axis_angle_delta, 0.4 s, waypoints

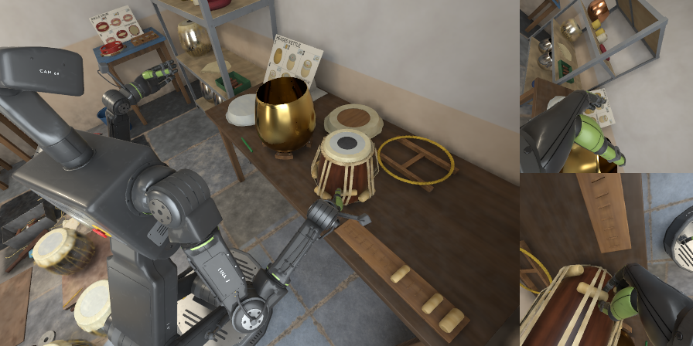R 379 -481 126, 98 5 -19, -18 -8 -98, 6, tips 14 34 124, 15 64 125, 7 45 63, -10 43 56, -22 42 51. L 491 160 490, 65 -75 11, -76 -63 17, 96, tips 15 12 123, 21 -106 124, 4 -106 125, -13 -107 122, -28 -104 102. Base. Camera -114 -544 821, 54 40 -74, 41 -89 -17

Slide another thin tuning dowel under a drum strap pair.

right position: -0.1 0.0 -0.1; rotation: 0.43 0.83 -0.35 0.1; gripper: 2.3; thumb: 0.0 -1.3 0.0; index: 0.0 1.0 -0.1; middle: 0.0 -0.1 0.4; ring: 0.0 -0.2 0.2; little: 0.0 -0.2 0.2
left position: 0.0 -0.1 0.0
base: 0.0 0.0 0.0
